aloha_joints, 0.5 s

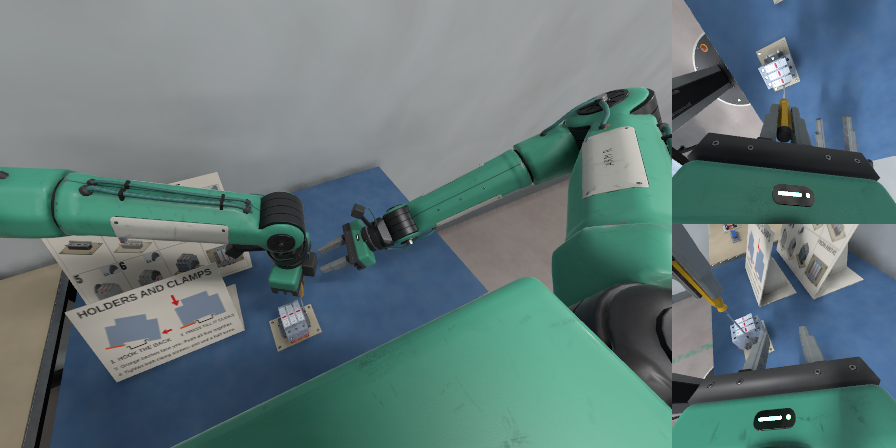R joints 93 58 -137 119 -145 -10 -152, 465 -151 152, 22 83 -50, 97 -26 -1, 44. L joints 95 8 -107 114 88 -72 163, 392 -62 209, -1 -1 -100, 84 -54 -1, 17. Torso joints 739. Base. Camera 126 -33 725, 58 -25 -77, -40 -92 0
[1.659, 0.141, -1.871, 1.994, 1.539, -1.258, 2.846, 0.16, 1.630, 1.004, -2.397, 2.076, -2.527, -0.173, -2.653, 0.40, 0.739, 0.000, 0.000, 0.000]

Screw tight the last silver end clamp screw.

[1.641, 0.137, -1.887, 1.989, 1.515, -1.247, 2.851, 0.00, 1.630, 1.004, -2.397, 2.076, -2.527, -0.174, -2.653, 0.40, 0.739, 0.000, 0.000, 0.000]
